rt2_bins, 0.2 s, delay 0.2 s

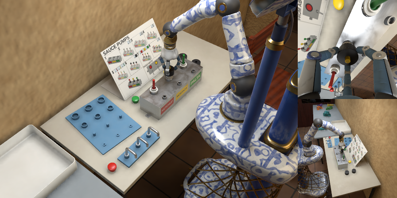R 484 -32 970, 0 0 -100, -100 4 0, 50, tips 0 -32 147, 29 17 147, -29 17 147. Base. Camera -317 1070 2153, 45 -53 -72, -77 -64 -1

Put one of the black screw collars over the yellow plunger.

0 128 128 123 128 128 128 192 128 128 128 128 128 128 128 128 128 128 128 128
